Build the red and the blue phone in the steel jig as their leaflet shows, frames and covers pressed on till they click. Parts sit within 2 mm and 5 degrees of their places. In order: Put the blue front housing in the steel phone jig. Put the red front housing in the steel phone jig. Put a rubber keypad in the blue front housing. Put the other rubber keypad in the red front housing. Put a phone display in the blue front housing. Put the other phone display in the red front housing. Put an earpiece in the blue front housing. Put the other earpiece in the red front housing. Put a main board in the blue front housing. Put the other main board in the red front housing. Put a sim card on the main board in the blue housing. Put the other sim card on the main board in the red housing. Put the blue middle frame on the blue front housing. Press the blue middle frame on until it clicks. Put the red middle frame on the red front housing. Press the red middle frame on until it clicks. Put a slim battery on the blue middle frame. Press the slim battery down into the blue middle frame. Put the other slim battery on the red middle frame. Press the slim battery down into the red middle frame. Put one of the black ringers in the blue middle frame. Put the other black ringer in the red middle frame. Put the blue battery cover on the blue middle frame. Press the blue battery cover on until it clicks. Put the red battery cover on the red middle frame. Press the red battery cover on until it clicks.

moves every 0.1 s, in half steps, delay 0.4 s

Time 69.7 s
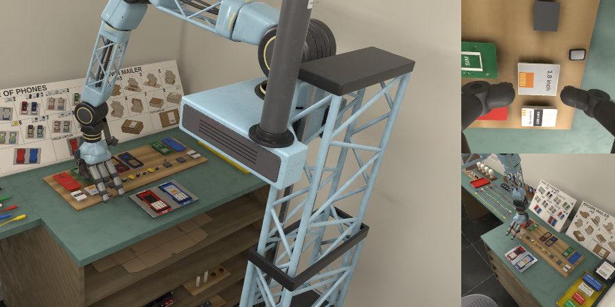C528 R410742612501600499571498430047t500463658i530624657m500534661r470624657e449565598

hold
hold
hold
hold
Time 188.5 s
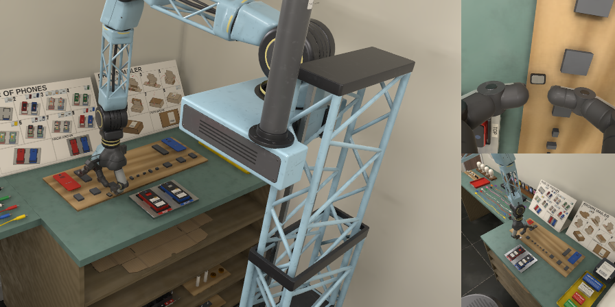C528 R425741610498600502422497563019t500478658i530622659m500520660r470625657e444559591

R500516500
R500510500
R499506502
R499502502
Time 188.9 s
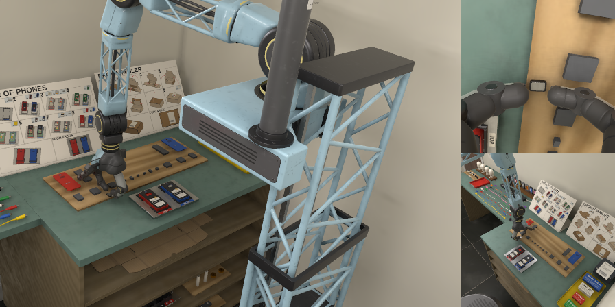C528 R425747610499600502422498563019t500478658i530622659m500520660r470625657e443564591

Rt500499500
hold
hold
Rt500503500i500502498m500497500
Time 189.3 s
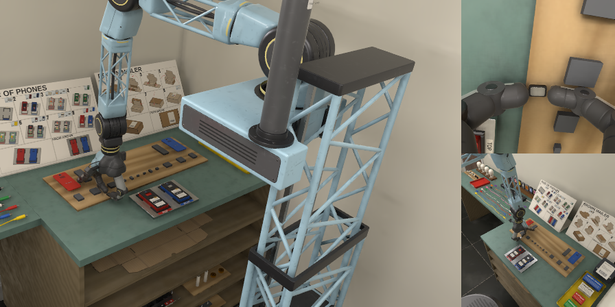C528 R425748610498600502422497563019t500478658i530622659m500520660r470625657e443566591

Rt500505500m500495500
hold
Rt500504500m500495500
Rt500499500m500499500
Ri500501499m500499499r500498502
Rt500499499r500497502
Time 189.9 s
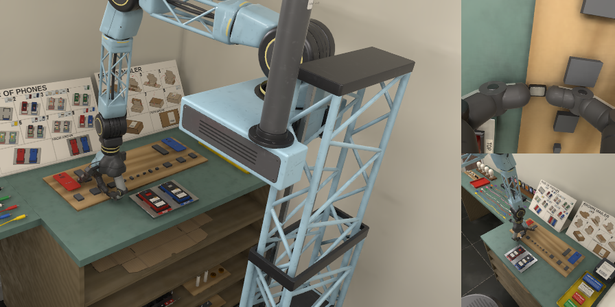C528 R425748610498600502422497563013t500481658i530621660m500517660r470625657e443566591

Ri500500499r500497503
Rt500501500i500501499m500499500
Rr500496503
Rt500501500r500498502
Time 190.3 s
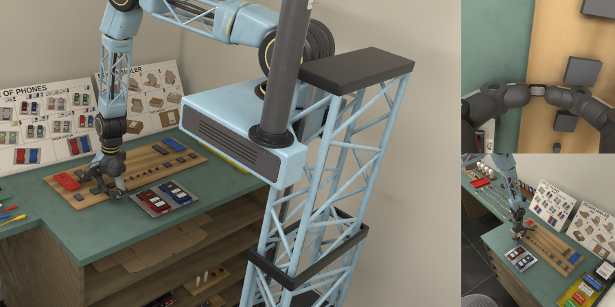C528 R425748610498600502422497563013t500480658i530620661m500516660r470623659e443566591

R500494500
R500480500i500502498r500499501
R504466500500488500500r500500499
R515456501500466500500r500501499
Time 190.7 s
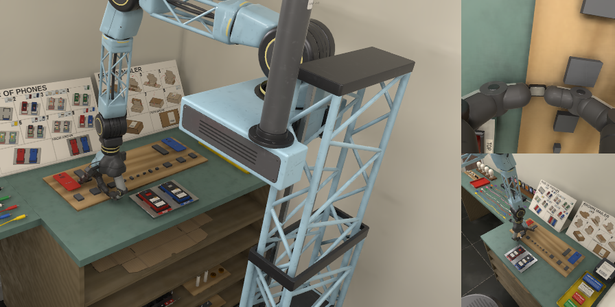C528 R425748610498600502422497563013t500480658i530618663m500516660r470619662e444566591

R538452501500440500500r500500499
R559450503499420497500r500499501
R579460504499408497500r500498502
R590478503499404497500
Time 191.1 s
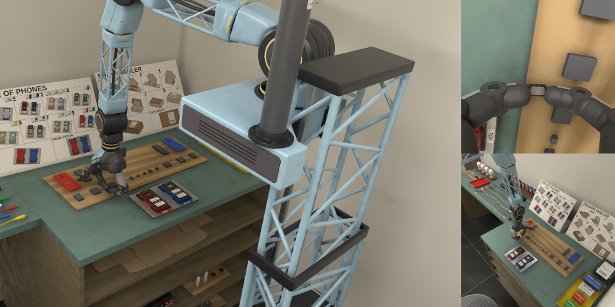C528 R426742610498600502416497554013t500480658i530616664m500516660r470619661e445560592

R595498503498404499500
R593512502499404497500r500500499
R580522502501414498500r500501499
R555530501501434498500r500500499
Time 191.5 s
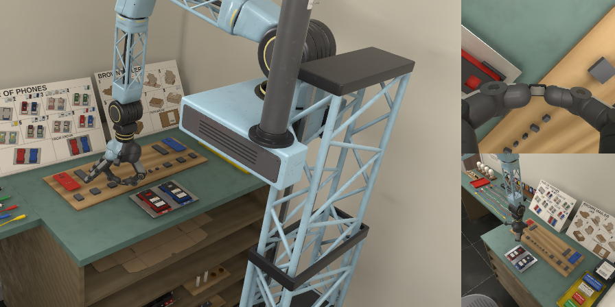C528 R441734611498600502400498494013t500480658i530616664m500516660r470619662e454550601

R531528500499460497500e508528515
R511514501500482500500r500499501e506514510
R502502501e503502504
R500500500500500500500e496500496
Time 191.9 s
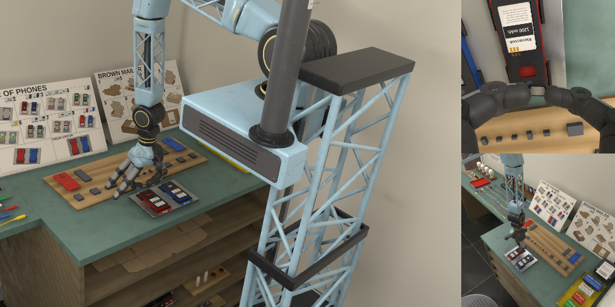C528 R457738611498600501422499437013t500480658i530616664m500516660r470619662e458553607

R500500500e496500496
Re500500500
hold
hold
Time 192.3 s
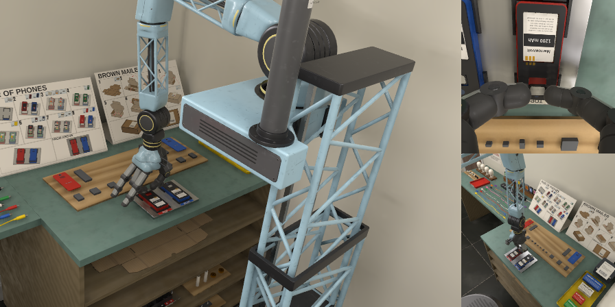C528 R458740611498600501427499431013t500480658i530616664m500516660r470618662e459555608

hold
R500510500
R500518500
R500518500
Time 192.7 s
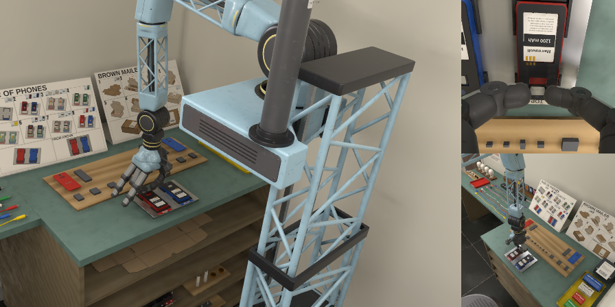C528 R459740612499600500427499431013t500480658i530616664m500516660r470618663e459555608

R497510501
hold
R500502500
hold
hold
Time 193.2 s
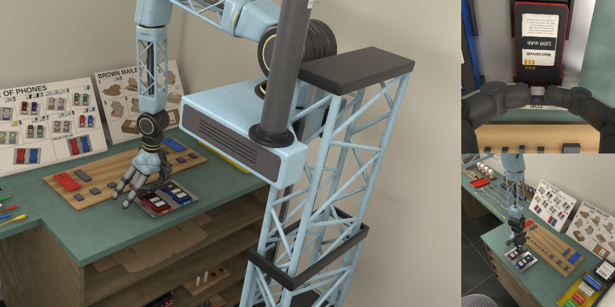C528 R458743612499600500427499431013t500480658i530616664m500516660r470618663e459558608

hold
Ri500503498
Ri500501500m500499500
Rt500499500m500501500
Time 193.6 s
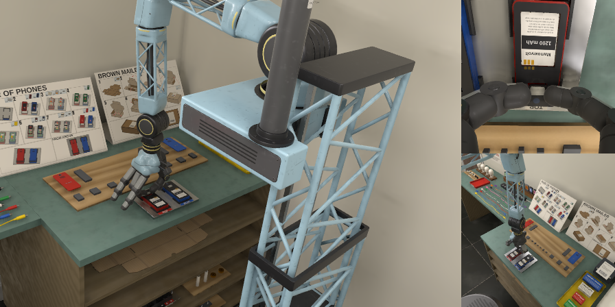C528 R458743612499600500427499431013t500480658i530616664m500516660r470618663e459559608

Ri500499501
Rt500498500m500502500
Ri500504497m500503500r500503497
Ri500506495r500505496
Ri500506495r500506495
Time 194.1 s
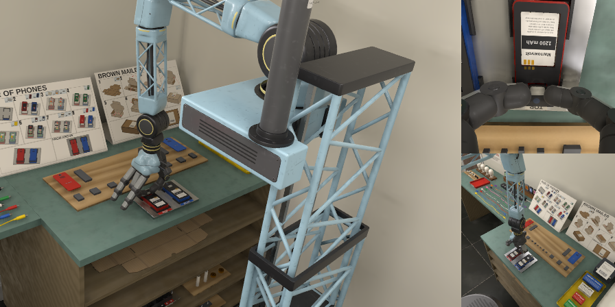C528 R458743612499600500427499431013t500480658i530616664m500517660r470618663e459558608

Ri500505495
Ri500504496r500502498
hold
Ri500503497
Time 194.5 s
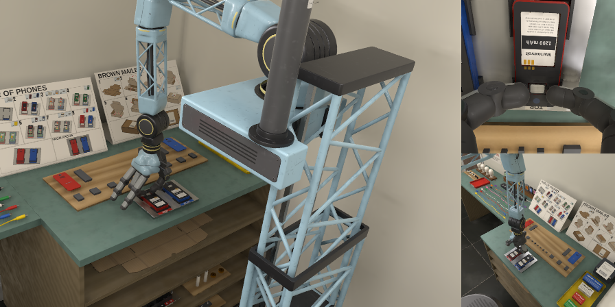C528 R458743612499600500427499431017t500479658i530621661m500519660r470622659e459558608

hold
R500494500t500496500m500503500
R500482500t500493500i500503497m500507500
R503474513t500490500i500503497m500510500
R505470534t500488501i500503497m500511500
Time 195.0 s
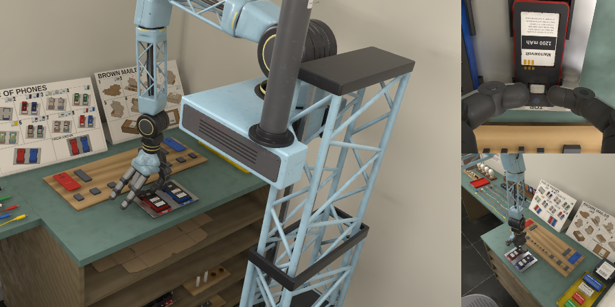C528 R458743612499600500427499431018t500478658i530619662m500520660r470624657e459558608

R509474563499498502500t500490501i500503497m500509500
R511476589
R515480604t500497500
R517486607497500501500
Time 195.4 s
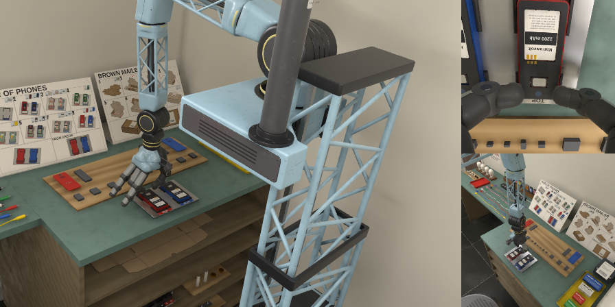C528 R459739614499600501427500431036t500470658i530617663m500529660r470624657e461554610

R516490607i500506495
R515492608499498502500
R513496607
R515498607i500505496
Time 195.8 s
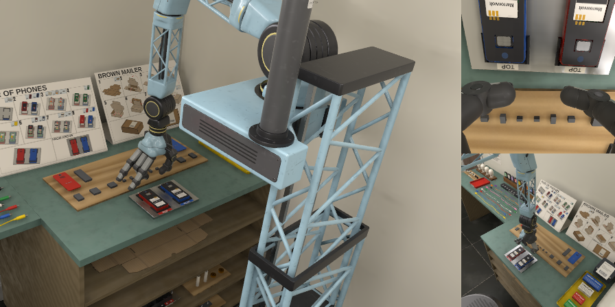C528 R461735634498600500428498431047t500464658i530616665m500534660r470624657e478551623

R515498607499500502500i500505496e577530539
R515500608i500505496e570536534
R515502608499498502500i500504496e566542529
R515504608
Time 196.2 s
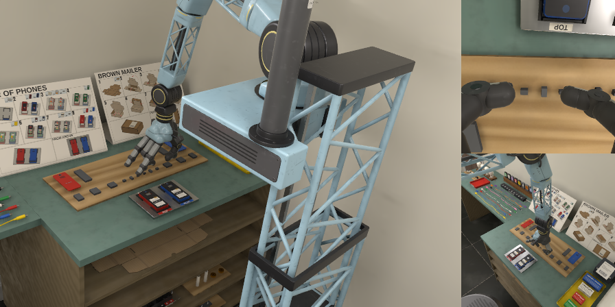C528 R464734657498600499429498430047t500463658i530619662m500534660r470624657e496555633

R516506607
R514508606501500503500
R513512607
R513518607
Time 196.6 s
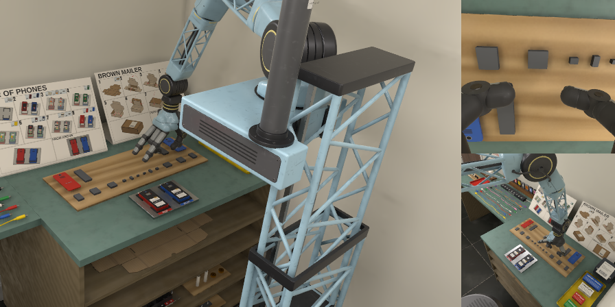C528 R468734679497600498429496429047t500463658i530623658m500534660r470624657e510564640

R511520593
R508522569501498503500
R505518543
R503510520
